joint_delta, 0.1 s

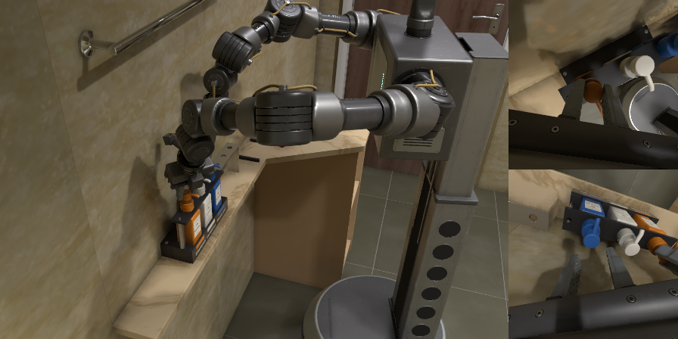R joints 106 -20 -107 55 -73 14 151, 587 116 1040, 21 6 -98, -28 96 0, 37. L joints 108 39 -122 93 -46 12 -86, 621 260 992, 23 -30 -93, -80 -60 -1, 25. Torso joints 769. Base. Camera 355 1272 1743, 7 -83 -55, -100 -9 0

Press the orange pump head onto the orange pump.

L501501500501499500500512 B500500500
